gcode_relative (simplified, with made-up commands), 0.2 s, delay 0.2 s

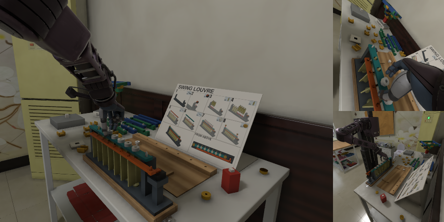R 392 -216 930, 0 0 -100, 77 64 0, 42, tips 13 12 104, 19 67 105, 6 66 105, -8 34 55, -18 33 48. Base. Camera 107 -790 1143, 66 71 -23, 74 -68 2

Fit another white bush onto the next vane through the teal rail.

G91 G1 X-7.4 Y-5.8 Z4.2 A0.0 B0.0 C0.0 S42.5
M100 (little) -0.2 0.0 1.0
